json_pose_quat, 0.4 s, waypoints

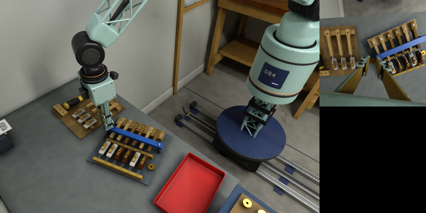R 909 -389 92, 0 0 -100, 21 98 0, 24. Base. Camera 1205 156 785, -53 -46 -72, -66 75 1
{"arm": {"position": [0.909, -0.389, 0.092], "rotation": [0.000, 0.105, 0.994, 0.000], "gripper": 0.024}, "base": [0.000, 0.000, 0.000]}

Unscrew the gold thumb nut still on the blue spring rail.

{"arm": {"rotation": [0.000, 0.060, 0.998, 0.000], "gripper": 0.014}}
